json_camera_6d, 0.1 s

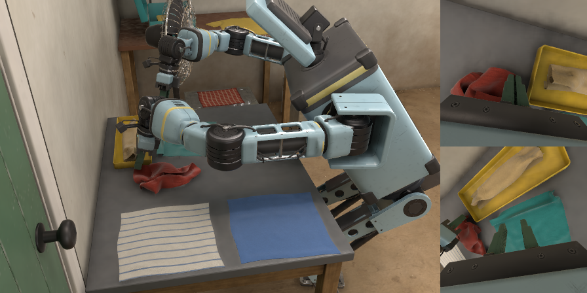R -203 -143 1493, -19 92 33, 14 -31 94, 28. L -261 58 1348, -31 84 46, -17 -52 84, 2. Base. Camera 1554, -2 -85 -53
{"right": {"position": [-0.203, -0.143, 1.493], "rotation": [-0.971, -0.228, 0.067, 0.137, -0.306, 0.942], "gripper": 0.028}, "left": {"position": [-0.261, 0.058, 1.348], "rotation": [-0.936, -0.180, -0.303, -0.171, -0.519, 0.837], "gripper": 0.002}, "base": [0.000, 0.000, 0.000]}

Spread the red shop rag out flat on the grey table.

{"right": {"position": [-0.202, -0.143, 1.492], "rotation": [-0.971, -0.228, 0.067, 0.137, -0.306, 0.942], "gripper": 0.028}, "left": {"position": [-0.256, 0.034, 1.326], "rotation": [-0.932, -0.195, -0.306, -0.162, -0.531, 0.832], "gripper": 0.003}, "base": [0.000, 0.000, 0.000]}
